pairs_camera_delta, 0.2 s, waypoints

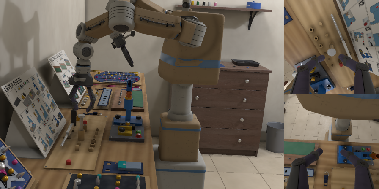R -54 -157 1774, 46 85 24, 3 26 -97, 47, tips 0 -33 146, 0 32 146. L -245 55 1467, -6 97 25, -92 -15 37, 37, tips 0 27 146, 0 -26 147. Base. Camera 562, 5 -97 -24

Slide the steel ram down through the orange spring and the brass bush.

R: position x=+0 y=+0 z=+0 grip=+1 thumb thumb_x=+0 thumb_y=+0 thumb_z=+0 index index_x=+0 index_y=+0 index_z=+0 | L: position x=-1 y=+4 z=+0 grip=+1 index index_x=+0 index_y=+0 index_z=+0 | base forward=+0 left=+0 turn_left=+0.0
